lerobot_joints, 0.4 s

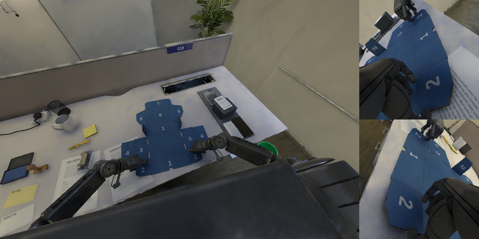R joints -3 47 -38 104 68 -42 -54, 324 -169 749, 2 4 -100, 30 95 5, 30, tips 12 9 92, 13 68 91, 5 37 62, -8 34 56, -17 33 50. L joints -4 46 -38 104 66 -42 -52, 321 163 749, 1 -4 -100, -31 95 -4, 30, tips 12 -9 91, 13 -68 91, 5 -36 62, -8 -34 55, -18 -33 50. Torso joints 801. Base. Camera 121 -16 1458, 54 -13 -83, -23 -97 0
{"right_j1.pos": -3.3, "right_j2.pos": 47.3, "right_j3.pos": -38.0, "right_j4.pos": 103.7, "right_j5.pos": 67.9, "right_j6.pos": -41.7, "right_j7.pos": -54.1, "right_grip.pos": 38, "right_thumb_x.pos": 11.8, "right_thumb_y.pos": 9.1, "right_thumb_z.pos": 91.6, "right_index_x.pos": 13.2, "right_index_y.pos": 67.6, "right_index_z.pos": 91.2, "right_middle_x.pos": 4.9, "right_middle_y.pos": 36.6, "right_middle_z.pos": 62.4, "right_ring_x.pos": -8.0, "right_ring_y.pos": 34.0, "right_ring_z.pos": 55.6, "right_little_x.pos": -17.3, "right_little_y.pos": 33.0, "right_little_z.pos": 50.3, "left_j1.pos": -4.0, "left_j2.pos": 46.4, "left_j3.pos": -37.5, "left_j4.pos": 104.3, "left_j5.pos": 65.9, "left_j6.pos": -42.1, "left_j7.pos": -52.4, "left_grip.pos": 38, "left_thumb_x.pos": 12.3, "left_thumb_y.pos": -8.9, "left_thumb_z.pos": 91.3, "left_index_x.pos": 13.1, "left_index_y.pos": -67.8, "left_index_z.pos": 91.2, "left_middle_x.pos": 4.8, "left_middle_y.pos": -36.2, "left_middle_z.pos": 62.5, "left_ring_x.pos": -8.4, "left_ring_y.pos": -34.1, "left_ring_z.pos": 55.0, "left_little_x.pos": -18.1, "left_little_y.pos": -32.9, "left_little_z.pos": 50.1, "t1.pos": 800.5, "forward.pos": 0.0, "left.pos": 0.0, "turn_left.pos": 0.0}

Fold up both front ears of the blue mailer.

{"right_j1.pos": -6.4, "right_j2.pos": 50.1, "right_j3.pos": -34.8, "right_j4.pos": 109.4, "right_j5.pos": 80.5, "right_j6.pos": -37.1, "right_j7.pos": -61.4, "right_grip.pos": 20, "right_thumb_x.pos": 14.0, "right_thumb_y.pos": 13.4, "right_thumb_z.pos": 89.6, "right_index_x.pos": 13.2, "right_index_y.pos": 67.9, "right_index_z.pos": 92.0, "right_middle_x.pos": 4.9, "right_middle_y.pos": 36.6, "right_middle_z.pos": 62.5, "right_ring_x.pos": -8.0, "right_ring_y.pos": 34.2, "right_ring_z.pos": 55.6, "right_little_x.pos": -17.1, "right_little_y.pos": 33.0, "right_little_z.pos": 50.3, "left_j1.pos": -6.8, "left_j2.pos": 49.2, "left_j3.pos": -34.6, "left_j4.pos": 109.9, "left_j5.pos": 78.4, "left_j6.pos": -37.3, "left_j7.pos": -59.5, "left_grip.pos": 20, "left_thumb_x.pos": 14.3, "left_thumb_y.pos": -13.0, "left_thumb_z.pos": 89.4, "left_index_x.pos": 13.2, "left_index_y.pos": -68.0, "left_index_z.pos": 91.2, "left_middle_x.pos": 4.8, "left_middle_y.pos": -36.3, "left_middle_z.pos": 62.5, "left_ring_x.pos": -8.4, "left_ring_y.pos": -34.2, "left_ring_z.pos": 54.9, "left_little_x.pos": -17.3, "left_little_y.pos": -32.9, "left_little_z.pos": 49.9, "t1.pos": 800.5, "forward.pos": -0.1, "left.pos": 0.0, "turn_left.pos": 0.0}
